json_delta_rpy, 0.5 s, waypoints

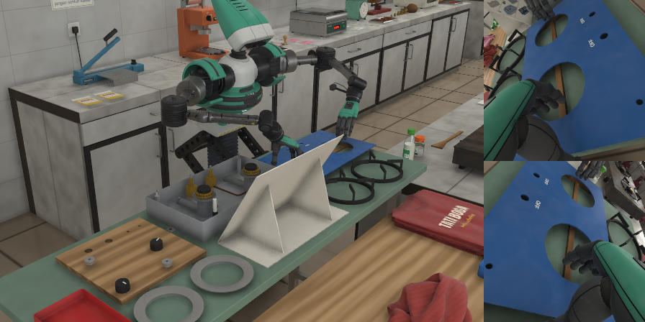R 481 -205 46, 0 0 -100, 22 98 0, 84, tips 15 -3 124, 21 96 126, 4 96 125, -12 97 122, -28 97 106. L 478 211 50, 0 0 -100, -23 97 0, 84, tips 15 3 125, 21 -96 125, 4 -97 125, -12 -97 122, -28 -98 106. Base. Camera 1605 -1723 872, -61 69 -40, 75 66 0

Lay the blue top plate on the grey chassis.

{"right": {"position": {"x": -0.5, "y": -2.0, "z": -23.3}, "rotation": {"roll": 0.0, "pitch": -0.1, "yaw": 0.3}, "thumb": {"thumb_x": 0.2, "thumb_y": -0.2, "thumb_z": 0.0}, "index": {"index_x": 0.1, "index_y": 0.2, "index_z": 0.0}, "middle": {"middle_x": 0.0, "middle_y": 0.2, "middle_z": 0.0}, "ring": {"ring_x": 0.0, "ring_y": -0.2, "ring_z": 0.0}, "little": {"little_x": 0.0, "little_y": 0.1, "little_z": 0.0}}, "left": {"position": {"x": -0.8, "y": -3.0, "z": -26.7}, "rotation": {"roll": 0.4, "pitch": -0.1, "yaw": 0.0}, "thumb": {"thumb_x": 0.2, "thumb_y": 0.4, "thumb_z": 0.0}, "index": {"index_x": 0.0, "index_y": -0.2, "index_z": 0.0}, "middle": {"middle_x": 0.0, "middle_y": -0.4, "middle_z": 0.0}, "ring": {"ring_x": 0.0, "ring_y": -0.6, "ring_z": 0.0}, "little": {"little_x": 0.0, "little_y": -0.5, "little_z": 0.0}}, "base": {"forward": 0.1, "left": 0.0, "turn_left": 0.0}}
